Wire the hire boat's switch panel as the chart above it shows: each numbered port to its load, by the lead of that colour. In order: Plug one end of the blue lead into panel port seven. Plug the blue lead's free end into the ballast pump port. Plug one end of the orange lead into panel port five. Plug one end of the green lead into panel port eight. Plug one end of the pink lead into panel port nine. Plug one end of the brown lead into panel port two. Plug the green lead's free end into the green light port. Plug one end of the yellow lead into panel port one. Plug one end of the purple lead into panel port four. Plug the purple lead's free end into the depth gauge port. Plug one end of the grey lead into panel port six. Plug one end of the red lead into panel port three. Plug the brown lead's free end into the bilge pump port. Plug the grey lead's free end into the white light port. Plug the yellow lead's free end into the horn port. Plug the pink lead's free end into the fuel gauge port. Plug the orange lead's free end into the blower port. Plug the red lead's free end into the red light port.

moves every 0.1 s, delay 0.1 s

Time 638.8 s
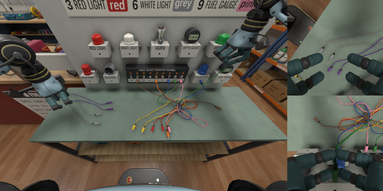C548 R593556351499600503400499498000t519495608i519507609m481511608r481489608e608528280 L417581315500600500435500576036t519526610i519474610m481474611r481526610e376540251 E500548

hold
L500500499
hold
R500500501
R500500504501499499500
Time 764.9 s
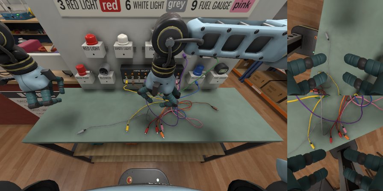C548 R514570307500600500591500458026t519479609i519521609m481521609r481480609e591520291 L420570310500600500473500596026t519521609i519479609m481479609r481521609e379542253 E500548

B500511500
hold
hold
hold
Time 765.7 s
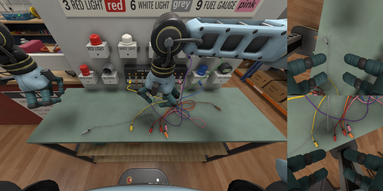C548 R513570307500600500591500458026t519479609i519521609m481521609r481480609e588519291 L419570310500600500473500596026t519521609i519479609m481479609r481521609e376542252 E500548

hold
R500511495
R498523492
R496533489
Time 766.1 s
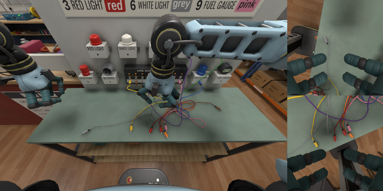C548 R513571307500600500591500458026t519479609i519521609m481521609r481480609e588520291 L419570310500600500473500596026t519521609i519479609m481479609r481521609e376542252 E500548

R497533489
R498523492
hold
hold
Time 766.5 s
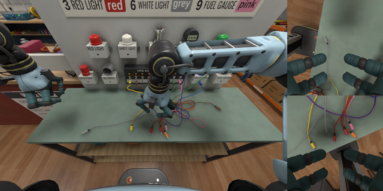C548 R512582304500600500591500458026t519479609i519521609m481521609r481480609e587523293 L419570310500600500473500596026t519521609i519479609m481479609r481521609e376542252 E500548

hold
R501500499
hold
R503503498t500505500i500495500m500495500r500505500
R506509495
R509522493t500505500i500495500r500505500
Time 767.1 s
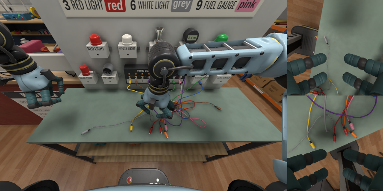C548 R512583304500600500591500458021t519481609i519519609m481519609r481482609e588523294 L419570310500600500473500596026t519521609i519479609m481479609r481521609e376542252 E500548

R510538492t500501500i500499500m500500501r500501500
R509555493t500503499i500496498m500496498r500504498e504519506
R506566495t500502500i500498500m500497500r500501500
R503570497t500503499i500496498m500496498r500504498
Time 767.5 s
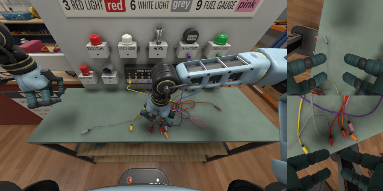C548 R514594302500600500591500458015t519484609i519516609m481517609r481485609e590528295 L419570310500600500473500596026t519521609i519479609m481479609r481521609e376542253 E500548

R501568498t500500501i500501501m500501501r500499501
R501557498i500500501m500500501r500500501
R501541499i500501501
R501524499
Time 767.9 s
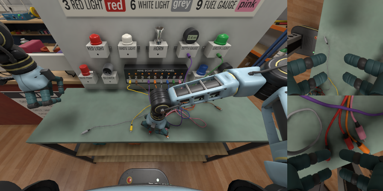C548 R515618301500600499591499458012t519486609i519514609m481514609r481486609e587537299 L419569309500600500473500596026t519521609i519479609m481479609r481521609e376542252 E500548

hold
hold
hold
hold
R500500502t500494500i500507500m500506500r500493500
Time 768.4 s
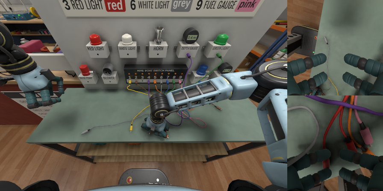C548 R515623301500600500591500458012t519486609i519514609m481514609r481486609e586540300 L419569309500600500473500596026t519521609i519479609m481479609r481521609e376542252 E500548

R499500505
R497500510m500506500
R496500513
R496500512
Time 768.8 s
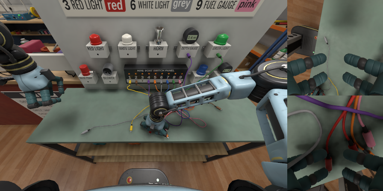C548 R514623304500600500591500458024t519480609i519520609m481520609r481480609e586540300 L419569310500600500473500596026t519521609i519479609m481479609r481521609e376542253 E500548

R497499509
R498499505501500501500
hold
hold
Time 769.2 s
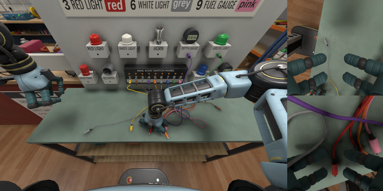C548 R513623307500600500591500458025t519480609i519521609m481521609r481479609e584541301 L419570309500600500473500596026t519521609i519479609m481479609r481521609e376542252 E500548

hold
R501504499
R501509499
R501513499e496502502
R501513499e496503502
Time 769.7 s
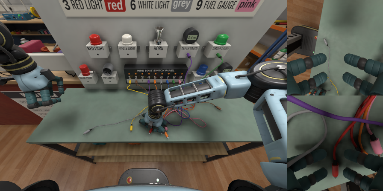C548 R513624307499600500591501458025t519480609i519521609m481521609r481479609e584542301 L419569309500600500473500596026t519521609i519479609m481479609r481521609e376542252 E500548

R501509499500499499500
hold
hold
Rt500499501i500500501m500500501
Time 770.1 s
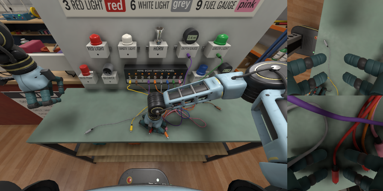C548 R513627307500600500591500459024t519480609i519521608m481521608r481480608e583542302 L419570310500600500473500596026t519521609i519479609m481479609r481521609e376542253 E500548

hold
Rt500498501
R501503499t500504501i500490501m500491501r500509501
hold
R501503499499500501500i500496501m500496501r500504501
Rt500505500i500497500m500496500r500504500
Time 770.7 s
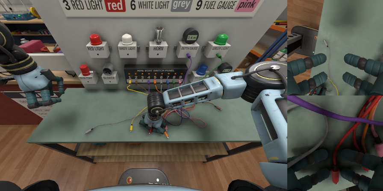C548 R513627307500600500591500459015t519483609i519514609m481515609r481485609e583542302 L419570310500600500473500596026t519521609i519479609m481479609r481521609e376542253 E500548

Rm500501500r500500501
R501503499500500500500t500501500i500498499m500498499r500502499
R501503499t500503498i500493496m500492496r500508496
Rt500505496i500489493m500488493r500512493
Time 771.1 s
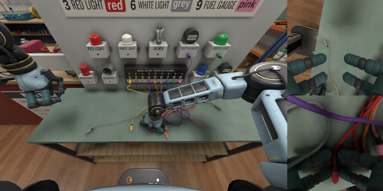C548 R513627307499600500591501459008t519487608i519512608m481513608r481487608e583542301 L419570310500600500473500596026t519521609i519479609m481479609r481521609e376542253 E500548

Rt500506496i500490493m500488493r500512493
Rt500504498i500493497
Rt500501500i500498500m500491495r500509495
R501501499t500499502i500502503m500495499r500505499
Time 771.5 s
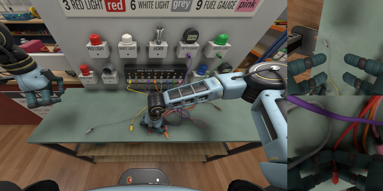C548 R513627307499600500591501459000t519491605i519504604m481511607r481489607e583542301 L419570310500600500473500596026t519521609i519479609m481479609r481521609e376542253 E500548

R501500499
Rt500499501
Rt500499502i500506503m500499501r500501501
hold
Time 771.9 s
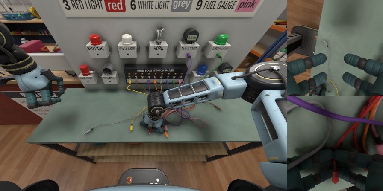C548 R513627307499600500591500459000t519490607i519505606m481512608r481488608e583542301 L419570310500600500473500596026t519521609i519479609m481479609r481521609e376542253 E500548

hold
hold
hold
R502503499t500505500i500495500m500499500r500501500
R502504499m500499500
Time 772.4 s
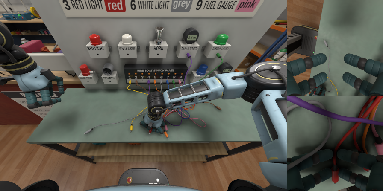C548 R513627307499600500591500459005t519489609i519511609m481512609r481488609e583542301 L419570310500600500473500596026t519521609i519479609m481479609r481521609e376542253 E500548

R502505499500500499500t500505500m500500501r500501500
Rt500505500i500495500m500500501r500501500
R502506499t500501500
Rt500501499i500498499m500498499r500502499
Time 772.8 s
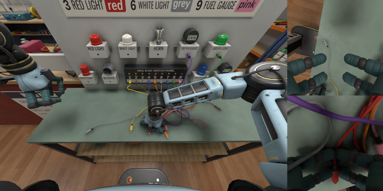C548 R513627308500600500591500459000t519494609i519508609m481512609r481488609e583542302 L419570310500600500473500596026t519521609i519479609m481479609r481521609e376542253 E500548

Rt500504496i500493495m500492495r500508495
Rt500507494i500489491m500488492r500512492
R501504499t500508494i500488491m500487491r500513491
R502502498m500488492r500512492
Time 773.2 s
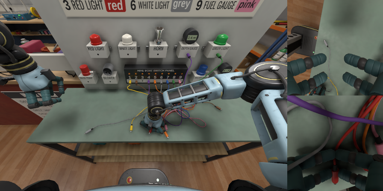C548 R513627307500600500591500459000t519494608i519507608m481511608r481488608e583542302 L419570310500600500473500596026t519521609i519479609m481479609r481521609e376542253 E500548

R503494495
R504485491
R504471486
R504458482
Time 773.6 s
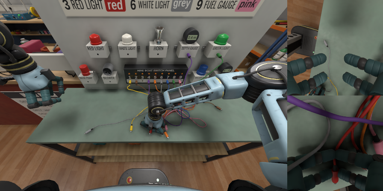C548 R513625306500600500591500459000t519494608i519506608m481511608r481489608e584541301 L419569310500600500473500596026t519521609i519479609m481479609r481521609e376542252 E500548

R504444485
R503433490
R502427497500503500500e509468485
R501428503500509499500e505468486
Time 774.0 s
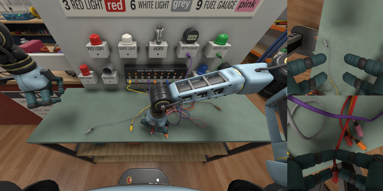C548 R514611302500600500591500458000t519494608i519506608m481511608r481489608e588533297 L419569309500600500473500596026t519521609i519479609m481479609r481521609e376542252 E500548

R499439512499525500500e500473489
R498454522499542500500e495479493
R496467529499556500500e491483496
R495475532499563500500e487484498
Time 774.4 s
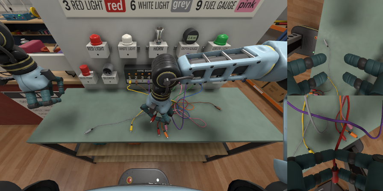C548 R514589304500600501583500444000t519494608i519506608m481511608r481489608e589524293 L419570310500600500473500596026t519521609i519479609m481479609r481521609e376542253 E500548

R493480532500566501500e484485499
R491483531500567501500e482485499
R489485531501567501500
R487486531501566501500
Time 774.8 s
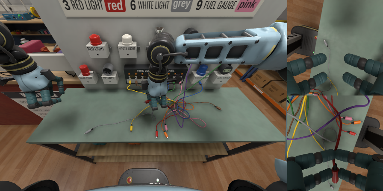C548 R512580315499600499524500403000t519494608i519506608m481511608r481489608e585519292 L419570309500600500473500596026t519521609i519479609m481479609r481521609e376542252 E500548

R485489532501566501500
R483492533501566501500
R482496533502565500500
R483503532502561500500
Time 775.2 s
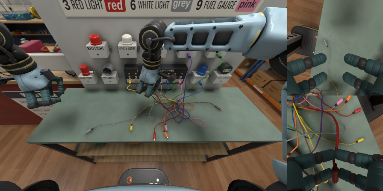C548 R506576327499600500440499420000t519494608i519506608m481511608r481489608e576515293 L419569309500600500473500596026t519521609i519479609m481479609r481521609e376542252 E500548

R487522525502546500500
R491541517502531501500
R496552515501520501500e485517512
R498551518501518501500
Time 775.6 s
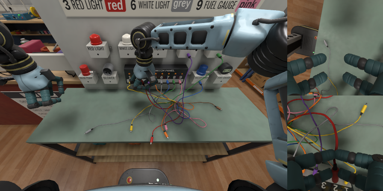C548 R501581337500600502405501468000t519494608i519506608m481511608r481489608e566516295 L419570309500600500473500596026t519521609i519479609m481479609r481521609e377542252 E500548

R498541525501519500500
R497530530501520500500
R498519527501516500500
R499510521501510501500
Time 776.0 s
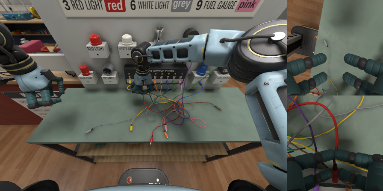C548 R500596345501600502400501490000t519494608i519506608m481511608r481489608e559523299 L419570309500600500473500596026t519521609i519479609m481479609r481521609e376542252 E500548

R501504511
hold
hold
hold
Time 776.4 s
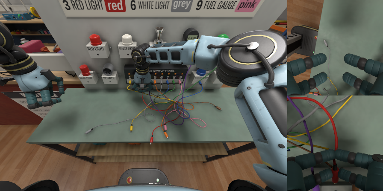C548 R499599351500600503400500499000t519494608i519506608m481511608r481489608e556526301 L419570309500600500473500596026t519521609i519479609m481479609r481521609e376542252 E500548

hold
hold
hold
hold
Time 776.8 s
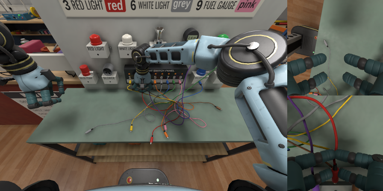C548 R499599351500600503400500499000t519494608i519506608m481511608r481489608e557526301 L419570309500600500473500596026t519521609i519479609m481479609r481521609e376542252 E500548

hold
hold
hold
hold
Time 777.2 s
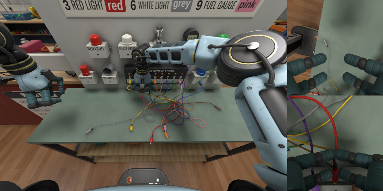C548 R499599351500600503400500499000t519494608i519506608m481511608r481489608e557526301 L419570309500600500473500596026t519521609i519479609m481479609r481521609e376542252 E500548

hold
hold
hold
hold
